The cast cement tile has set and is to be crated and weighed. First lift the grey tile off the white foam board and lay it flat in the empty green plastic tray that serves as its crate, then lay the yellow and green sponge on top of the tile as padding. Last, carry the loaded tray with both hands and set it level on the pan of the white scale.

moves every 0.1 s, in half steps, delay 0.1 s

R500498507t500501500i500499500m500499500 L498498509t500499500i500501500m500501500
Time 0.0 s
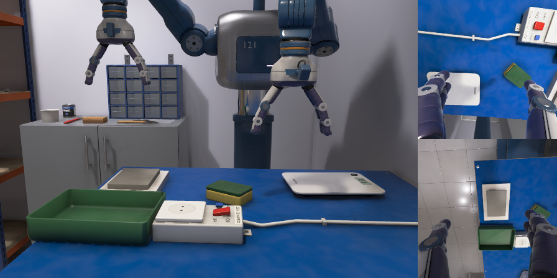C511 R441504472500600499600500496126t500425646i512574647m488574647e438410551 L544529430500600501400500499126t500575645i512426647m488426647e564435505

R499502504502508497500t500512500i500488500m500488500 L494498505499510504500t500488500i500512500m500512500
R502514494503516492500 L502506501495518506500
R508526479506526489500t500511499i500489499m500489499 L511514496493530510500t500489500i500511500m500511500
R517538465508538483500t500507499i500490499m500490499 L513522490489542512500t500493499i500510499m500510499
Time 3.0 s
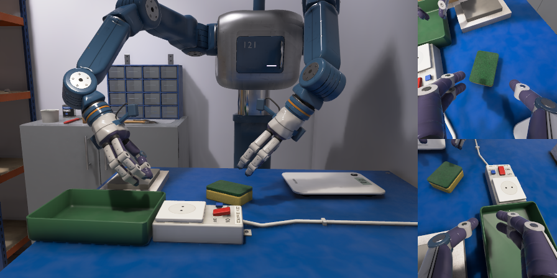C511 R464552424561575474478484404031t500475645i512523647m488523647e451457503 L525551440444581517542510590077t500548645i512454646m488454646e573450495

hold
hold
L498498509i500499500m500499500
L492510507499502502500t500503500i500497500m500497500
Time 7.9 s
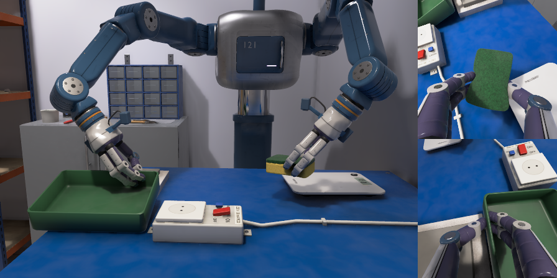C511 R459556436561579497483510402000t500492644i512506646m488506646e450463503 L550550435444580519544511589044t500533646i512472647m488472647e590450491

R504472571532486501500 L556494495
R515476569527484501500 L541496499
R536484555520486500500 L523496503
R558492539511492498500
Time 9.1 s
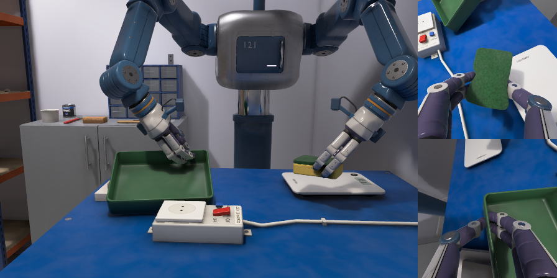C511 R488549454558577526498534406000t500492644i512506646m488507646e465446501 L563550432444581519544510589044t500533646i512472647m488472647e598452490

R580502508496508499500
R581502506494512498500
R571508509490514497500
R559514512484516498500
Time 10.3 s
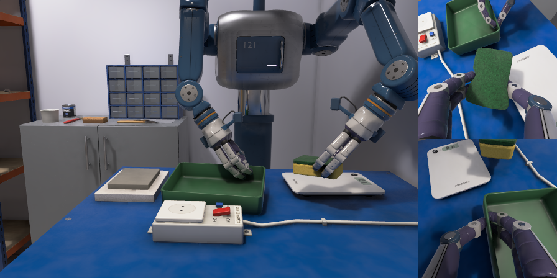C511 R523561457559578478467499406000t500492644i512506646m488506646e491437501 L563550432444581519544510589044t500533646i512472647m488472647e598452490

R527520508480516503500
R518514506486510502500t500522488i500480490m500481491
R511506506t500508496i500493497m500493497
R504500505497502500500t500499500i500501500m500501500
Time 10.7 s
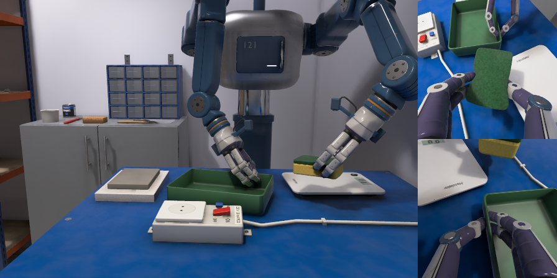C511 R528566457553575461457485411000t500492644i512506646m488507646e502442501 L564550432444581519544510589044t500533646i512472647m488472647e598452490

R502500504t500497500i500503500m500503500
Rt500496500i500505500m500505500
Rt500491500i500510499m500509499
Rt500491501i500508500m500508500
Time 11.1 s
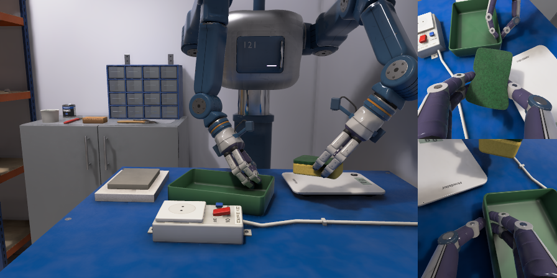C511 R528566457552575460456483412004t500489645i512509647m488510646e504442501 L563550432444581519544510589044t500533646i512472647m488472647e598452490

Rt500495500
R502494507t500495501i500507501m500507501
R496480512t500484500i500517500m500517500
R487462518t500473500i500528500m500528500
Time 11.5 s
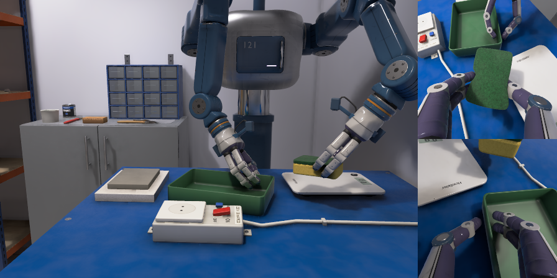C511 R528566457552575460456483412020t500481645i512518647m488518646e504442501 L563550432444581519544510589044t500533646i512472647m488472647e598452490

R469444527500496500500t500465500i500536500m500536500
R452436534500490503500t500467500i500535500m500534500
R438452529498474509500i500524499m500524499
R431472518496456515500t500487499m500513499
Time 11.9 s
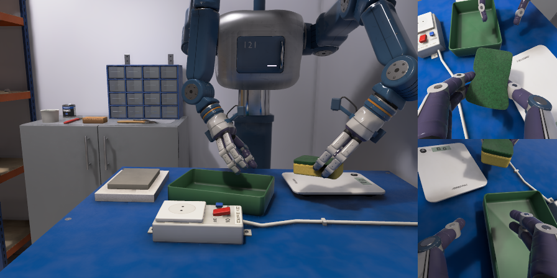C511 R521555462553575461459483411090t500446646i512553648m488553648e496431505 L564550432444581519544510589044t500533646i512472647m488472647e598452490

R430488507496448519500
R432496501494448521500
R430498500494448521500
R432496501494448521500
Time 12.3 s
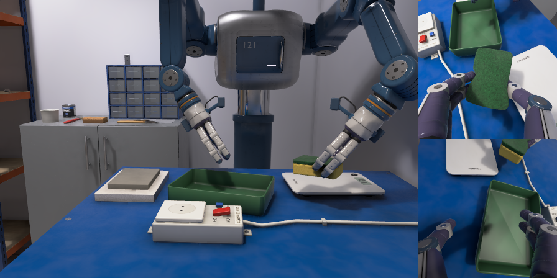C511 R507551464555581477494476403114t500434645i512565647m488565647e474426508 L563550432444581519544510589044t500533646i512472647m488472647e598452490

R432496501495446524500
R432498501495448524500
R433498499496448522500
R434498501496448522500
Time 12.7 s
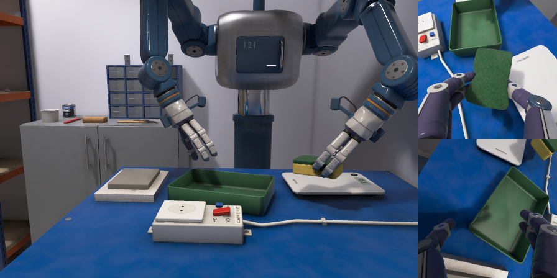C511 R492551464548588493535474410115t500433645i512565647m488565647e463427511 L563550432444581519544510589044t500533646i512472647m488472647e598452490

R433496502496448522500
R432496501495446524500
R432496501495446524500
R433496502496448522500
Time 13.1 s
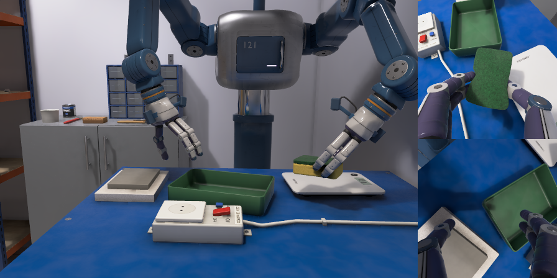C511 R478550463534594506570479432115t500433645i512565646m488565647e460428511 L563550432444581519544510589044t500533646i512472647m488472647e598452490

R432496504496448522500
R432496504496446522500
R434496505496448522500
R436496505494450521500
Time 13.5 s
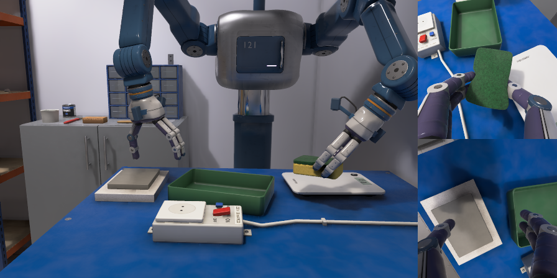C511 R464550463517598512593488464115t500433645i512565646m488565647e458428512 L563550432444581519544510589044t500533646i512472647m488472647e598452490

R451496505495462516500
R464498505498474513500
R479498504498486509500
hold
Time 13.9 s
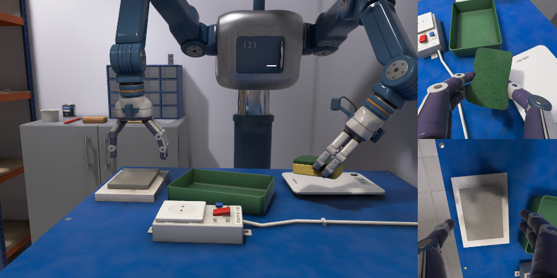C511 R454550463503599512600498493115t500433645i512565647m488565647e456428513 L563550432444581519544510589044t500533646i512472647m488472647e598452490

hold
hold
hold
hold
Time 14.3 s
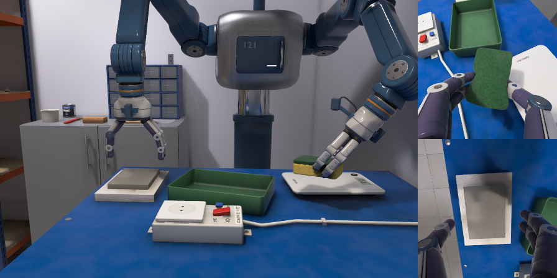C511 R453550463501599511600500495115t500433645i512565647m488565647e456428513 L563550432444581519544510589044t500533646i512472647m488472647e598452490

R497498508
hold
hold
hold
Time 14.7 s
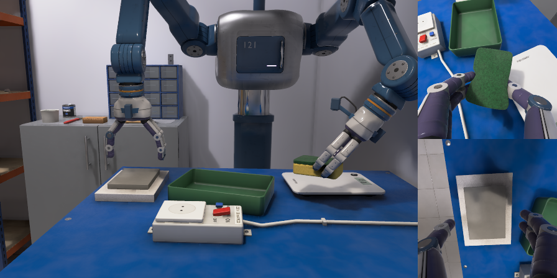C511 R453550463501599511600500495115t500433645i512565647m488565647e456428513 L563550432444581519544510589044t500533646i512472647m488472647e598452490

R496514505
R498532503
R498548503
R498556503
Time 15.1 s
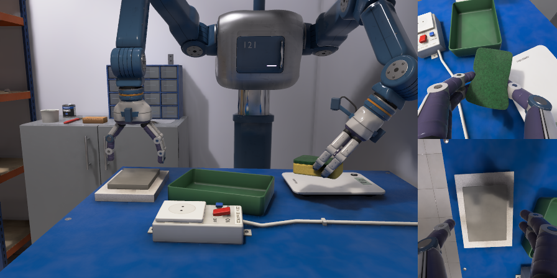C511 R453553463501599511600500495115t500433645i512565647m488565647e456430511 L563550432444581519544510589044t500533646i512472647m488472647e598452490

R498548503
R496530505
R498514506
hold
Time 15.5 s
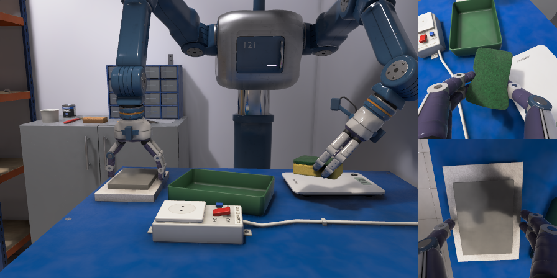C511 R453563463501599512600500495115t500433645i512565647m488565647e457438507 L563550432444581519544510589044t500533646i512472647m488472647e598452490

hold
Rt500507500i500495500m500495500
hold
Ri500495500m500495500
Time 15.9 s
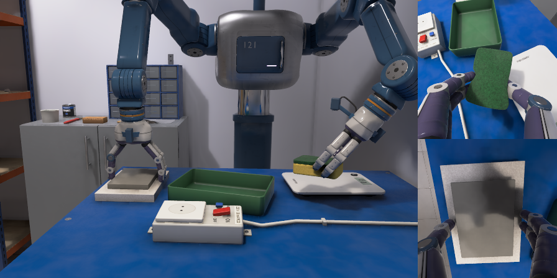C511 R453564463501599511600500495113t500434645i512564647m488565647e457438507 L563550432444581519544510589044t500533646i512472647m488472647e598452490

Rt500499500i500495500m500499500
Rt500497500i500495500m500499500
Ri500495500
Ri500495500
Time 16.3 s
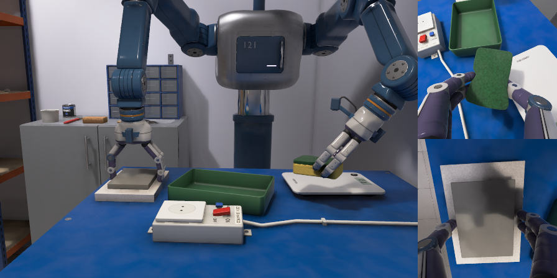C511 R453564463501599511600500495106t500437645i512558646m488562646e457438507 L563550432444581519544510589044t500533646i512472647m488472647e598452490

Ri500494500
Ri500494500
Ri500499500
Rt500511502i500493501m500492502
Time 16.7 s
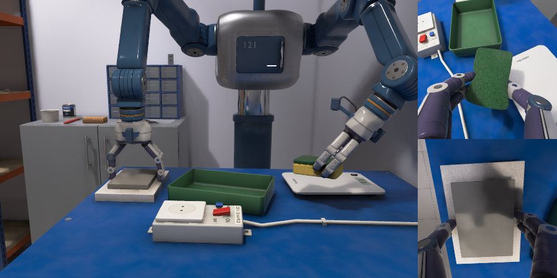C511 R453564463501599511600500495105t500436645i512553646m488562646e457438507 L563550432444581519544510589044t500533646i512472647m488472647e598452490

Rt500525501i500484500m500482502
Rt500538499i500473499m500471501
Rt500538497i500468497m500471500
Rt500537496i500462495m500474499
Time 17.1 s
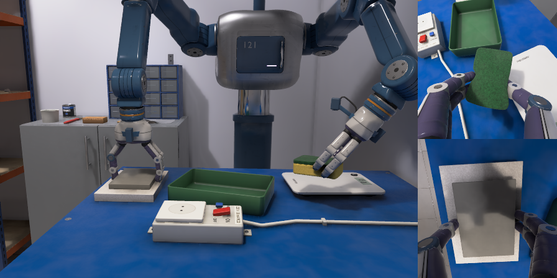C511 R453564463501599511600499495094t500443646i512554646m488555647e457438507 L563550432444581519544510589044t500533646i512472647m488472647e598452490

Rt500538496
Rt500537496
hold
hold
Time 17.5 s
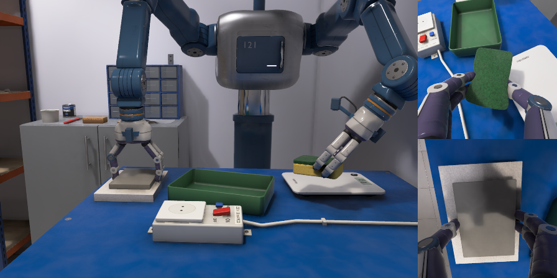C511 R453564463501599511600499495093t500443646i512554646m488554647e457438507 L563550432444581519544510589044t500533646i512472647m488472647e598452490

R496480505
R499458504500504503500
R510434500500512503500 L500496507
R524422495502524501500
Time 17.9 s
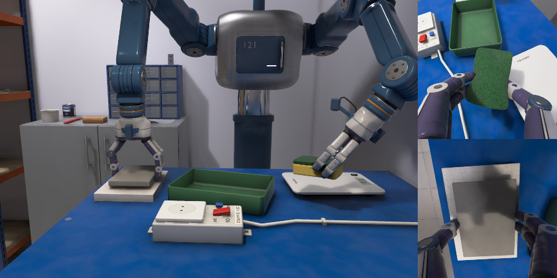C511 R453560463501599511600499494093t500443646i512553646m488554647e457435508 L563550432444581519544510589044t500533646i512472647m488472647e598452490

R541442489500538500500
R555474484500550500500
R562494481500556500500
R560498480500554500500
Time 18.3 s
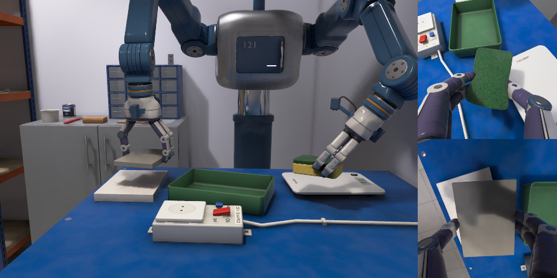C511 R462550460504599511595500468093t500443646i512553646m488554647e463428510 L563550432444581519544510589044t500533646i512472647m488472647e598452490

R563498480500554500500
R564496481498556499500
R563496483498556499500
R563498483498556499500
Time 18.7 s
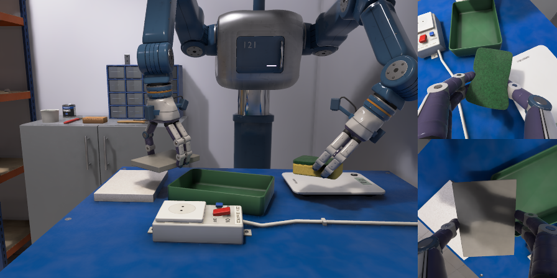C511 R475550455507599509574501433093t500443646i512553646m488554647e474428507 L563550432444581519544510589044t500533646i512472647m488472647e598452490

R563500483498554499500
R564498481500554497500
R564498481500556497500
R564496481498556499500
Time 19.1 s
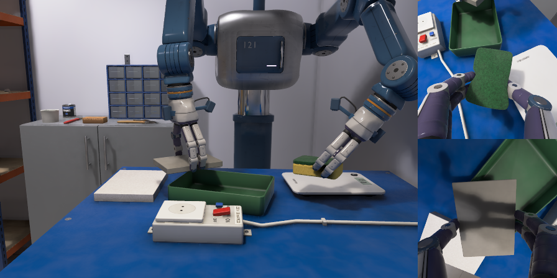C511 R488550450510599505541501409093t500443646i512553646m488554647e485429505 L563550432444581519544510589044t500533646i512472647m488472647e598452490

R566496482498556499500
R566498482497556498500
R565498484497552498500
R562498484500550497500
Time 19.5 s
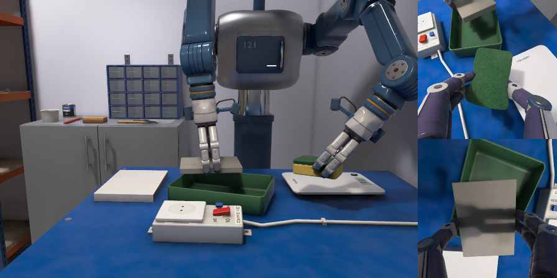C511 R502550445511599500501500400093t500443646i512553646m488554647e496431505 L563550432444581519544510589044t500533646i512472647m488472647e598452490

R551496489500540497500
R535496494498528499500
R518494499498514499500
hold
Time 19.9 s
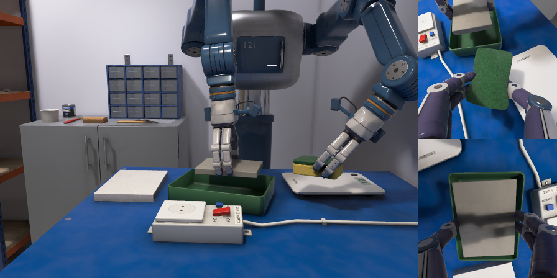C511 R512551442511599496471500404093t500443646i512553646m488554647e505433505 L563550432444581519544510589044t500533646i512472647m488472647e598452490

hold
hold
R502496507
R502498507
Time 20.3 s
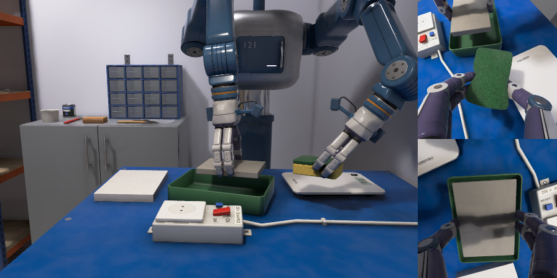C511 R513551441511599496469500405093t500443646i512553646m488554647e505433505 L563550432444581519544510589044t500533646i512472647m488472647e598452490

R502508507
R501522506
R501542506
R501554506
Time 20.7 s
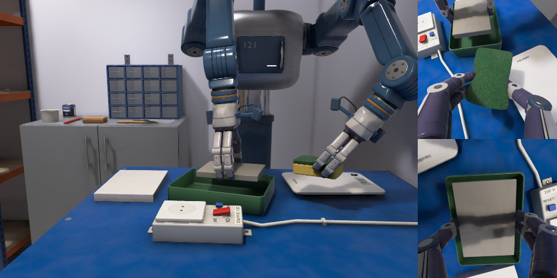C511 R513554441511599496469500405093t500443646i512553646m488554647e505435504 L563550432444581519544510589044t500533646i512472647m488472647e598452490

R501552506
R501538506
R502526507
R502516507t500528499i500471498m500482500
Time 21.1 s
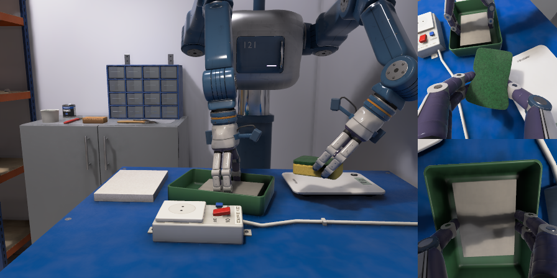C511 R512565441511599496469500405093t500443646i512553646m488554647e503444500 L563550432444581519544510589044t500533646i512472647m488472647e598452490

R502506507t500510501i500490501m500494501
Rt500499500i500501500m500501500
Rt500497500i500503500m500503500
Rt500496500i500505500m500505500
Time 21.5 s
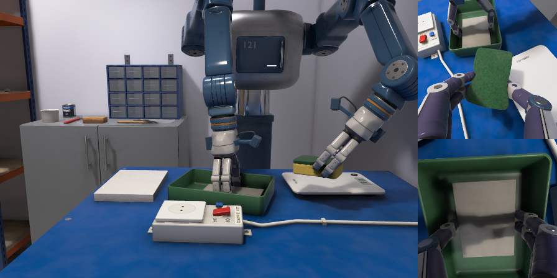C511 R512568441511599496469499405096t500441646i512554647m488554647e503446500 L563550432444581519544510589044t500533646i512472647m488472647e598452490

Rt500496500i500506500m500507500
Rt500498499i500504500m500508499
Rt500500499m500505499
R504494505t500501500m500500499
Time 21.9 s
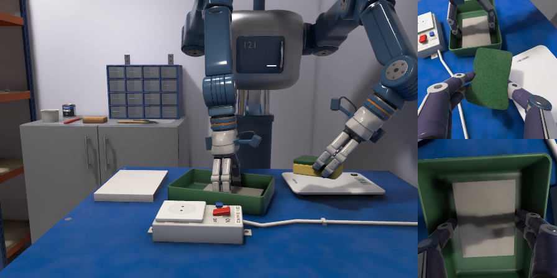C511 R512568441511599496469499405106t500437646i512560647m488561647e503446500 L563550432444581519544510589044t500533646i512472647m488472647e598452490

R504478505t500501500
R502458504t500508500i500494500m500496499
R493432502498500493500t500513500i500488500m500488500
R483418500495500484500t500511500i500488500m500488500 L497496508
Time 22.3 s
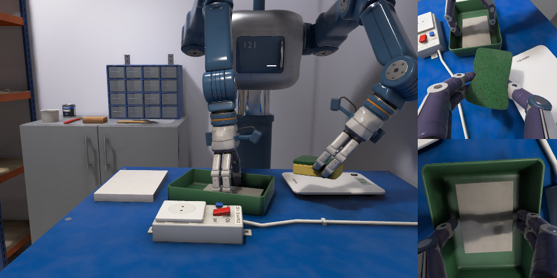C511 R512564441511599496469499405103t500439645i512559647m488559647e503442501 L563550432444581519544510589044t500533646i512472647m488472647e598452490

R460440490491498468500t500507500i500488500m500487500 L483498510498498499500
R439470481487498455500t500504500i500488500m500488500 L464500511498494499500
R428494478484500448500t500504500i500488500m500488500 L440502513500492500500
R427502477483500447500t500506500i500488500m500488500 L425502513500490500500
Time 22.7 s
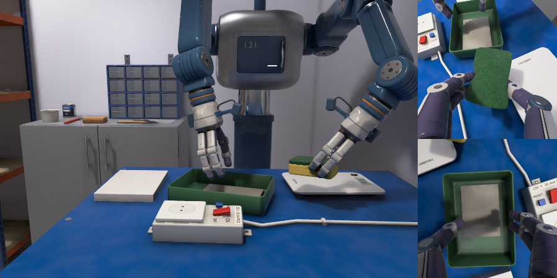C511 R505551438532594489469500405077t500451645i512544647m488545646e488434502 L560550433444581517543511590044t500533646i512472647m488472647e596451491

R428504478481500448500t500508500i500488500m500488500 L421502515499490502500
R433502479482500451500t500509500i500488500m500488500 L420502517499490502500
R446500485486500462500t500511500i500494500m500489500 L418502518500488503500
R463500492489500474500t500512500i500495500m500495500 L418502518500488503500
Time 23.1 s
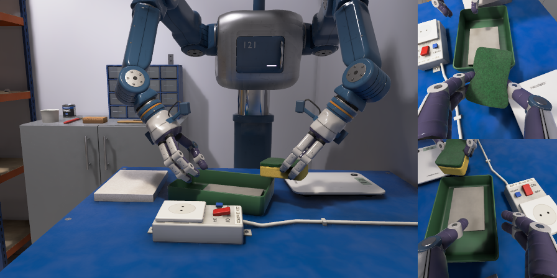C511 R491552432564574479469500405055t500459645i512530647m488531647e462446501 L544551434443581513536510593044t500533646i512472647m488472647e585449492

R483500500t500512500i500496500m500496500 L421504518499490502500
R498498503498502496500t500503499m500497499 L427502517499490502500
Rt500512497i500488497m500488497 L440500517500492503500
Rt500503499i500498499m500498499 L456498515500494503500
